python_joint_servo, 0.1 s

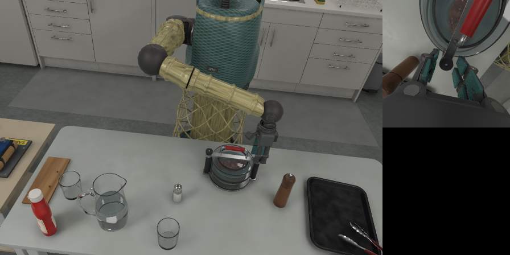R joints 101 -2 77 94 101 75 168, 593 301 149, 0 1 -100, -96 -26 0, 42. Torso joints 569. Base. Camera 1578 203 1071, -75 -15 -65, -26 96 7
arm.servo_j([1.770, -0.032, 1.338, 1.637, 1.758, 1.315, 2.927])
arm.gripper.move(0.042)
torso.move(0.569)
base.move(0.000, 0.000, 0.000)

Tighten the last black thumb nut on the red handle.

arm.servo_j([1.778, -0.030, 1.344, 1.638, 1.766, 1.321, 2.927])
